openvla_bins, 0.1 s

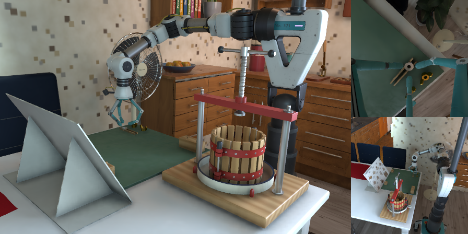R -237 55 1442, -2 96 28, 55 -22 81, 35, tips 0 -24 168, 21 12 168, -21 12 168. Base. Camera 1234, 2 -96 -28

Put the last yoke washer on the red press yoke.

128 132 129 128 128 128 52 128 128 128 128 128 128 128 128 128 128 128 128
